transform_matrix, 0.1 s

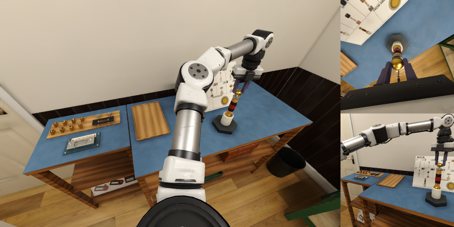R 860 -188 264, -1 0 -100, 15 -99 0, 32. Base. Head 13 44. Camera 250 19 632, 70 16 -69, 23 -97 0
matrix: 0.988 0.153 -0.013 0.860 0.153 -0.988 -0.003 -0.188 -0.013 0.001 -1.000 0.264; gripper: 0.032
base: 0.000 0.000 0.000
head: 0.230 0.767

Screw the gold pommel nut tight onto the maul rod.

matrix: 0.988 0.153 -0.013 0.860 0.153 -0.988 -0.003 -0.188 -0.013 0.001 -1.000 0.263; gripper: 0.000
head: 0.229 0.767
